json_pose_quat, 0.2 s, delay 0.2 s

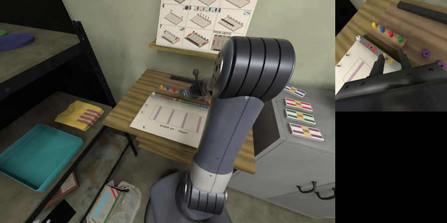R 544 -120 97, 70 18 -69, 23 -97 -2, 38. Base. Camera 15 131 601, 63 -18 -76, -28 -96 0
{"arm": {"position": [0.544, -0.120, 0.097], "rotation": [0.054, -0.914, -0.103, -0.389], "gripper": 0.038}, "base": [0.000, 0.000, 0.000]}

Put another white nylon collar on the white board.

{"arm": {"position": [0.510, -0.217, 0.087], "rotation": [0.012, -0.921, -0.018, -0.389]}}
